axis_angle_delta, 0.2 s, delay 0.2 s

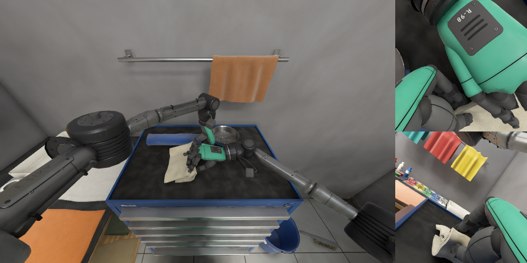R 410 22 162, -8 66 -75, 0 75 66, 5, tips 14 31 124, 22 50 125, 3 52 126, -13 48 122, -27 88 110. L 510 9 161, -7 66 -75, 1 75 66, 4, tips 14 -30 125, 19 -49 125, 5 -48 125, -13 -47 121, -28 -88 110. Base. Head 0 36. Camera 100 0 580, 79 0 -61, 0 -100 0

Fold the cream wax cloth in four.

right position: 0.0 -0.2 0.5; rotation: 1.00 0.08 0.00 6.3; gripper: 0.0; thumb: 0.3 2.5 -0.9; index: -0.3 -1.5 -0.7; middle: 0.2 -0.9 -0.5; ring: 0.0 -0.1 -0.1; little: 0.0 0.1 0.0
left position: 0.1 -0.3 0.6; rotation: 1.00 -0.02 0.01 6.5; gripper: 0.0; thumb: 0.4 -2.9 -1.1; index: 0.0 1.6 -0.7; middle: 0.0 0.7 -0.4; ring: 0.0 0.0 0.0; little: 0.0 -0.1 0.0
base: 0.0 0.0 0.0
head: -0.1 0.0
